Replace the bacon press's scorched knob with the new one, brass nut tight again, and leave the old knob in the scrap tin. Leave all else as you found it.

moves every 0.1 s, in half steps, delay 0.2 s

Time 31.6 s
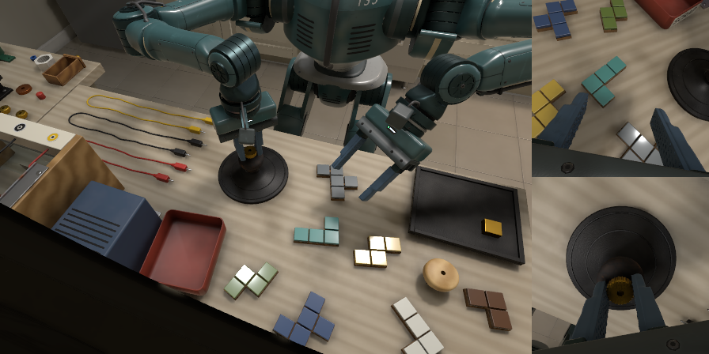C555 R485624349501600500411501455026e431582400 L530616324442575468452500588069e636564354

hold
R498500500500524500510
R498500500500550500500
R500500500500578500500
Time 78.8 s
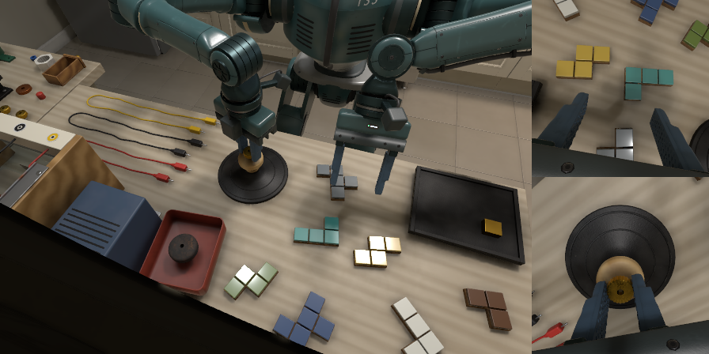C555 R485624349499600500569501427026e432568402 L534617322485584448404500528068e615552349

R502498498498608498500
R502498498498608498500e504480506
R502498500498600498500
R502498500498562498500
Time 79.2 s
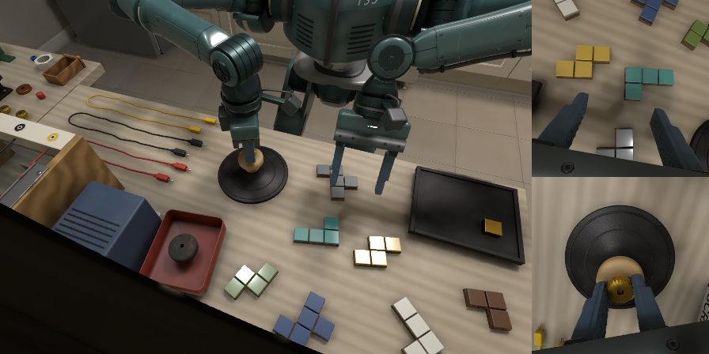C555 R485624349499600500497500400026e433565403 L534618322485584448404500529068e615552349

R502498500498524498500
hold
hold
R502498500500476500510
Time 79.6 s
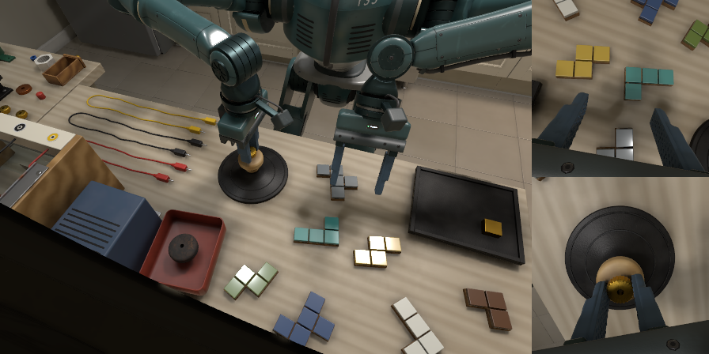C555 R485624349500600500459500409026e433563403 L534618322485584448404500529068e615552349

R502498500500448500509
R500500500498420500500
R498502500498400500500
R498500500500390502500
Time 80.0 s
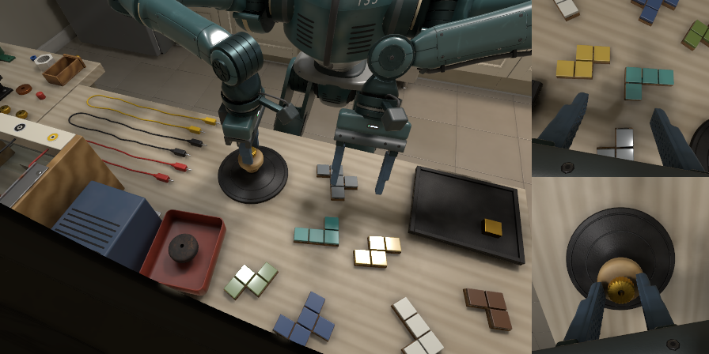C555 R486624349500600500483500401035e433563403 L534617322485584448404500529068e615552349

R500500500500388502500
R500500498498386502500e498512498
R498502500500386500500
R500500500500388500500
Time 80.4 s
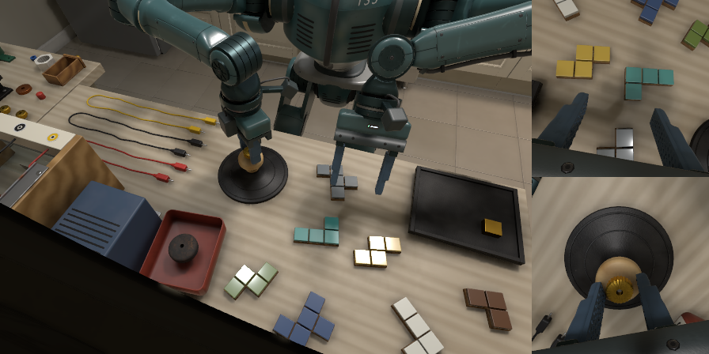C555 R485624349500600500559500419035e432567402 L534618322485584448404500529068e615552349

R500500500500388500500
R500500500498388502500
R500500500498388502500e498508498
R500500502500386502500
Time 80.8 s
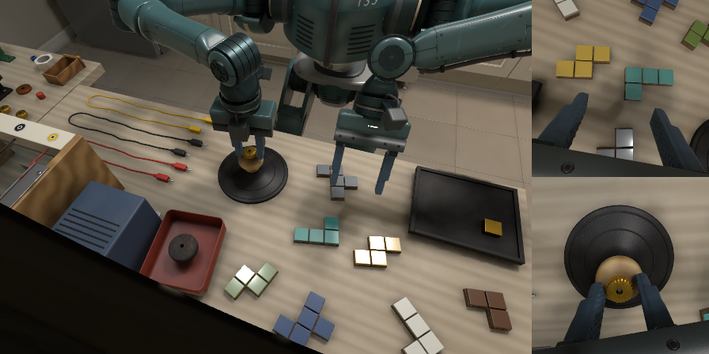C555 R485624349500600500599500488035e431571402 L534617322485584448404500529068e615552349

R500500500500386500500
R500502500500388500500
R498500500500388500500
R500500500500388502500
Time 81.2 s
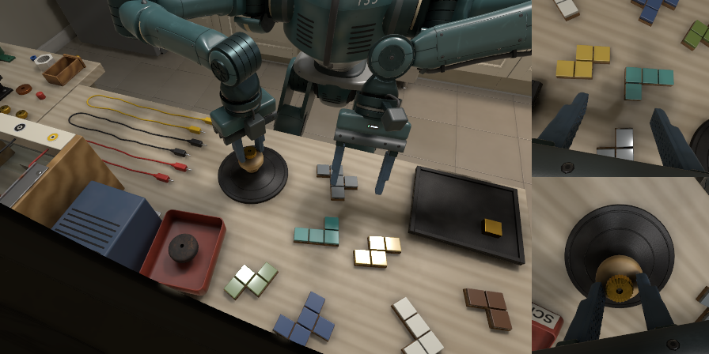C555 R485624349501600500576500565035e431573401 L534618322485584448404500528068e615552349

R500500500500388502500e500508498
R500500500500388500500
R500500500500386500500
R500500500500386500500
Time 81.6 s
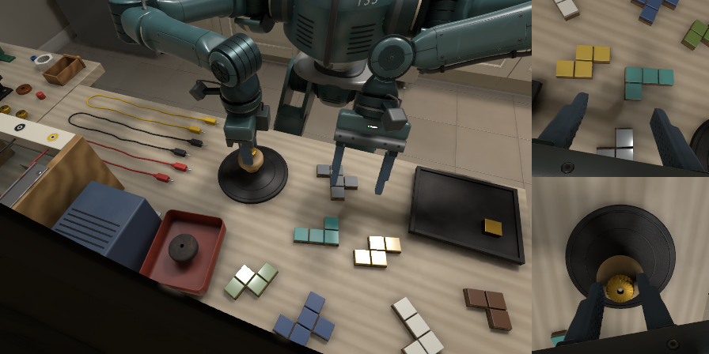C555 R485624349500600500504500600035e431576401 L534618322485584448404500529068e615552349

R500500500500388500500e502502498
R500500500498388502500
R500500500498388502500
R500500500500388500500
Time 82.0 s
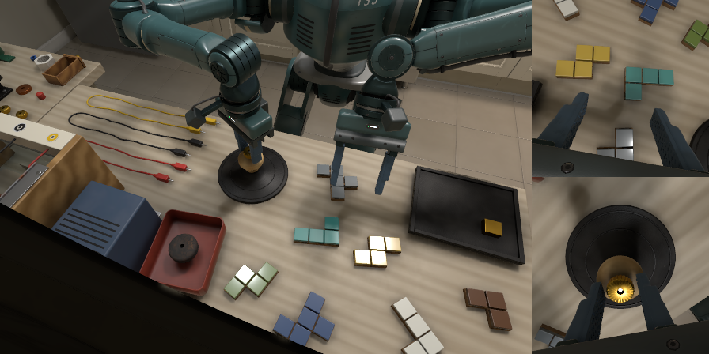C555 R485624349500600501429500571035e431578400 L534618322485584448404500529068e615552349

R500500500500394500500
R500500500500432500500
R500500500
R500500500500496500500
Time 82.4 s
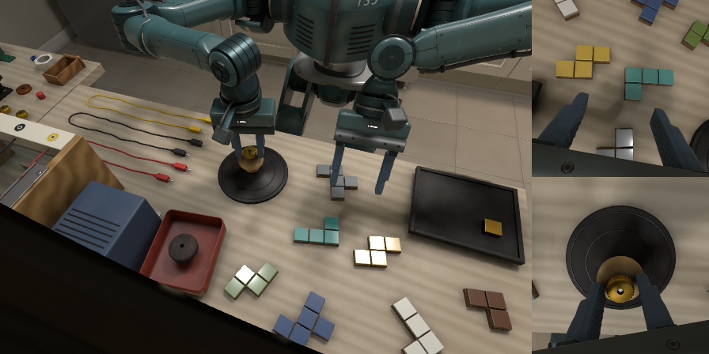C555 R485624349500600500400500501035e431580400 L534618322485584448404500529068e615552349

hold
hold
R500500500500512500465
R500500500500528500500
R500500500500556500500
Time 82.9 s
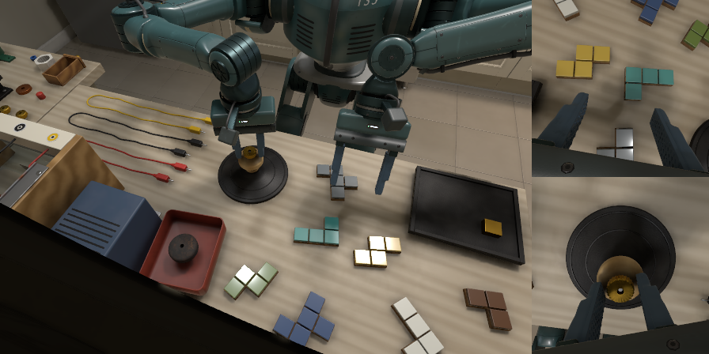C555 R485624349500600500400500497035e431580400 L534618322485584448404500529068e615552349

R500500500500582500500
R500500500502598500500e500488502
R500500500502604500500
R500500500500606500500
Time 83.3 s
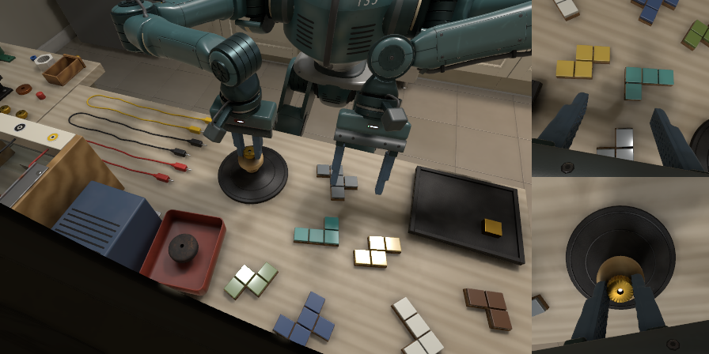C555 R485624349500600500406500534026e431580400 L534618322485584448404500529068e615552349

R500500500500606500500
R500500500500608498500
R500500500500608498500e500486504
R500500500500606498500
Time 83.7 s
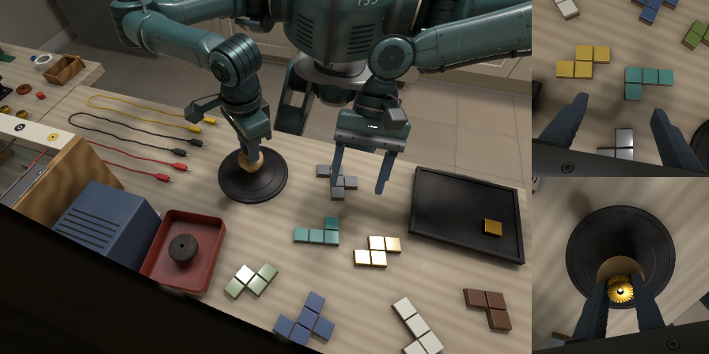C555 R485624349500600501456499590026e431578400 L534618322485584448404500529068e615552349

R500500500500606500500
R500500500500608500500
R500500500500608500500
R500500500500608498500
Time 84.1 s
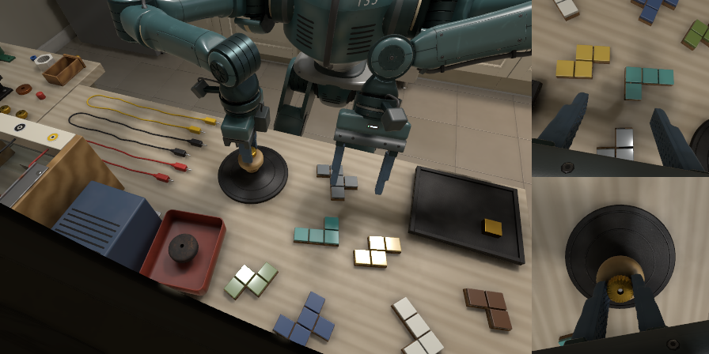C555 R485624349500600500532500595026e431575401 L534618322485584448404500529068e615552349

R500500500500606498500e500486504
R500500500500606498500
R502500500502608500500
R502500500502608498500
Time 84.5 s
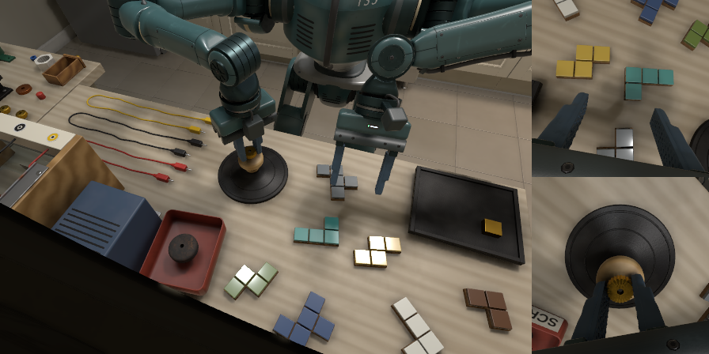C555 R485624349500600500590500544026e431573402 L534617322485584448404500529068e615552349

R502500500500606498500
R502500500500606498500e504480504
R502500500500608498500
R502500500500608498500
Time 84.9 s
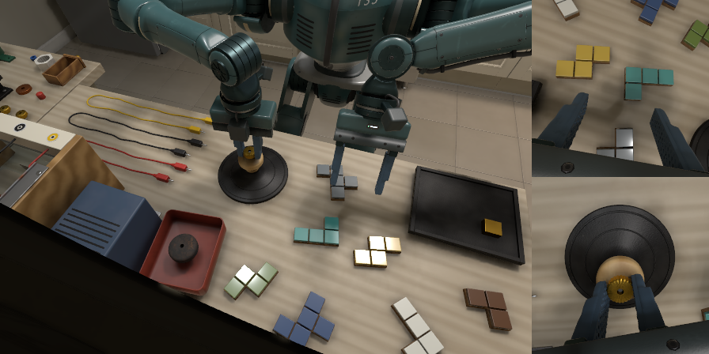C555 R485624349500600500595500468026e431570402 L534618322485584448404500529068e615552349

R502500500500606498500
R502500500500606498500
R502500500500608498500
R502500500500608498500
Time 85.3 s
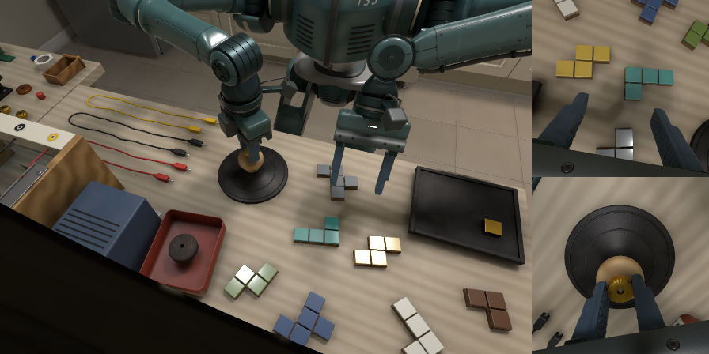C555 R485624349499600500545500411025e432567403 L534618322485584448404500529068e615552349

R502500500500600498500
R502500500498564498500
hold
hold
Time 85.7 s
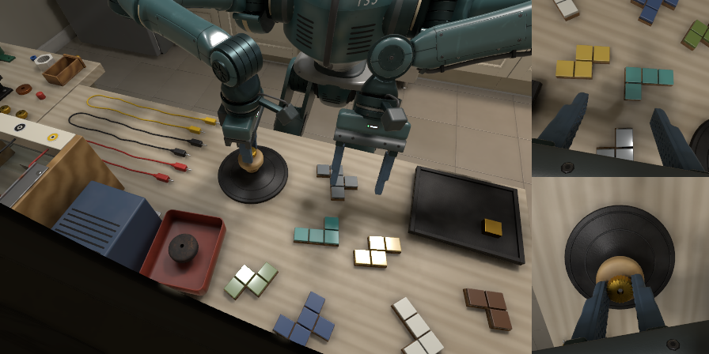C555 R485624349499600500470500405025e433564403 L534618322485584448404500529068e615552349

hold
R502500500500476500510
R502500500500450500500
R500500498498420500500e496508500
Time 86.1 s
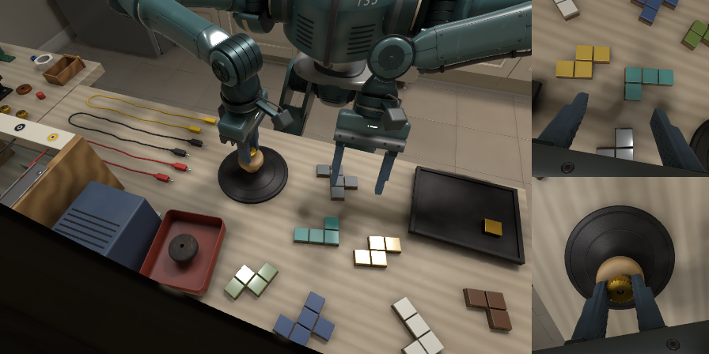C555 R485624349499600500460500408025e433563403 L534618322485584448404500529068e615552349

R498500498498400500500
R498500500500390500500
R498500500500388502500
R500500500498386502500
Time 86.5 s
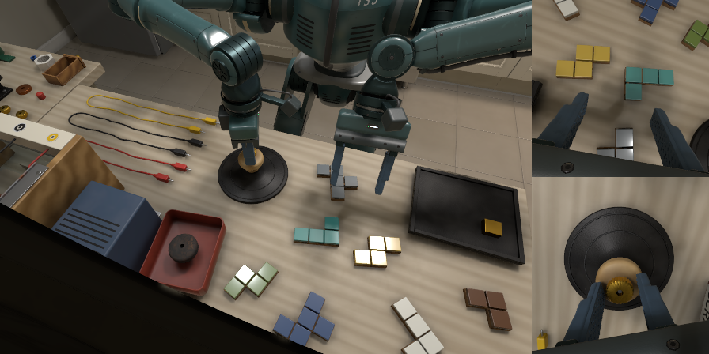C555 R485624349500600499512499401035e433565403 L534618322485584448404500529068e615552349

R500500500500386502500
R500500500500388500500
R500500500500388500500e498510498
R500500502500386500500
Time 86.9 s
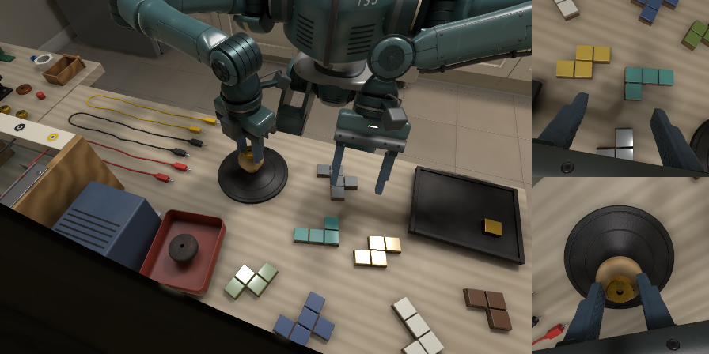C555 R485624349500600500581500442035e432569402 L534617322485584448404500529068e615552349

R500500500500386502500
R500502500500388502500
R500500500498388500500
R500500500500388500500
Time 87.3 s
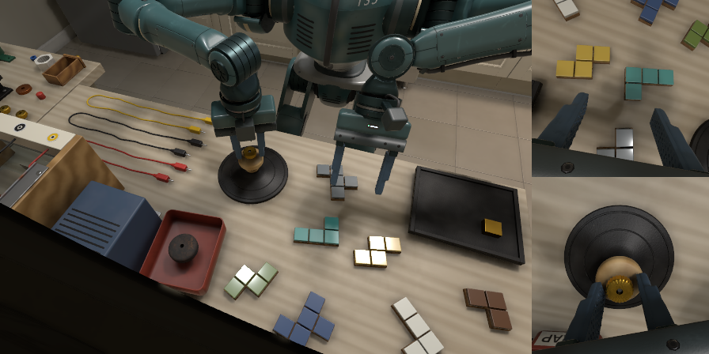C555 R485624349500600500598500520035e431572402 L534617322485584448404500529068e615552349

R500500500500388500500e500506498
R500500500500386502500
R500500500498386500500
R500500500500388500500
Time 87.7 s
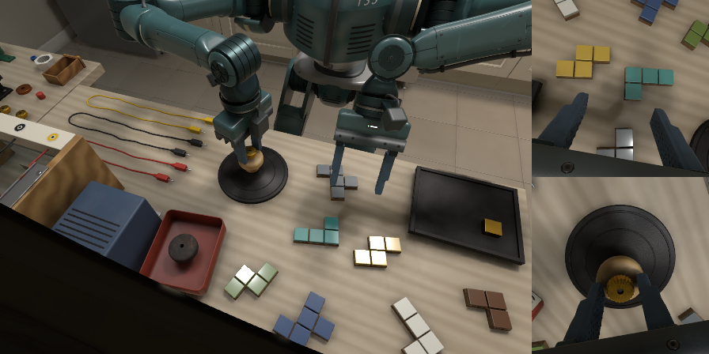C555 R485624349501600500552499585035e431575401 L534617322485584448404500529068e615552349

R500500500500388502500
R500500500500386502500
R500500500500386500500
R498500500500388500500e500502500
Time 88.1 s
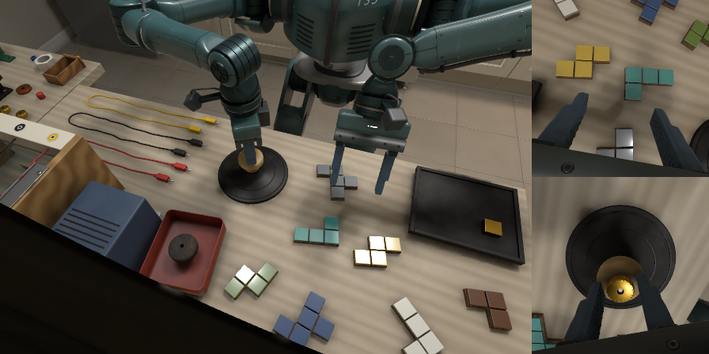C555 R485624349500600500472500596035e431577400 L534618322485584448404500529068e615552349

R500500500500388500500
R500500500500388502500
R500500500500394502500
R500502500500432500500
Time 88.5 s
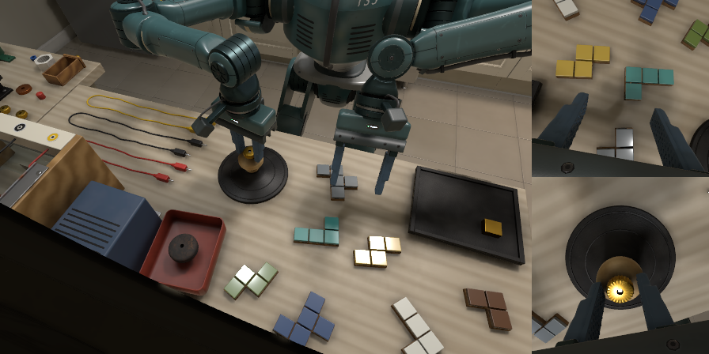C555 R485624349500600501411500545035e431579400 L534618322485584448404500529068e615552349

R500500500
hold
hold
R500500500500512500465
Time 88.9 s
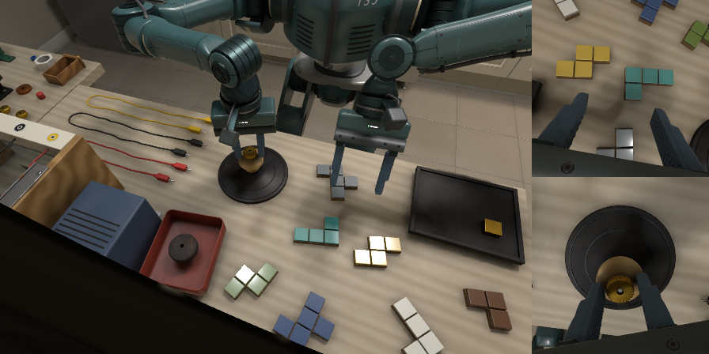C555 R485624349500600501400500496035e431580400 L534617322485584448404500529068e615552349

R500500500500528500500
R500500500500556500500
R500500500500582500500
R500500500500598500500
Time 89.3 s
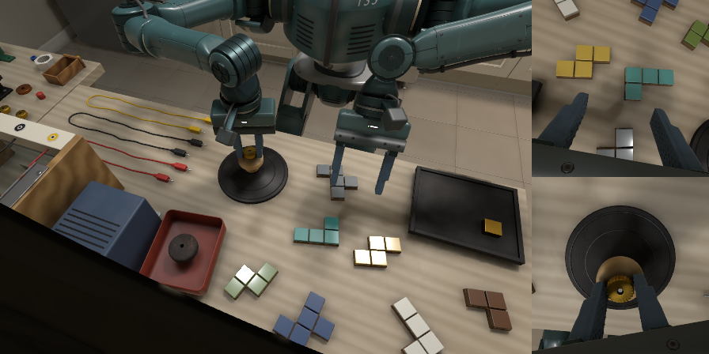C555 R485624349500600501400500505027e431580400 L534618322485584448404500529068e615552349

R500500500500606500500e498488504
R500500500500608498500
R500500500500610498500
R500500500500610498500
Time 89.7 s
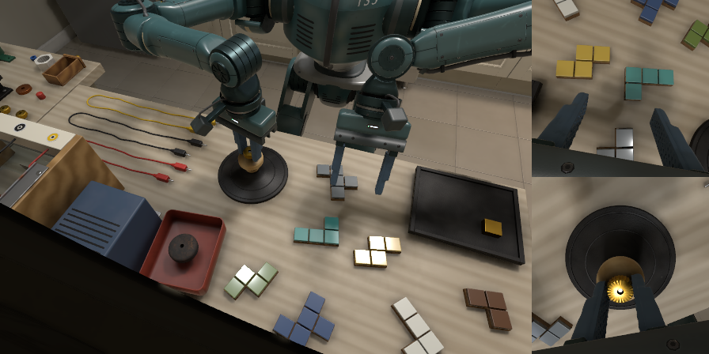C555 R485624349500600501425499566026e431579400 L534617322485584448404500529068e615552349

R500500500500610500500e500486504
R500500500500610500500
R500500500500610498500
R500500500500610498500
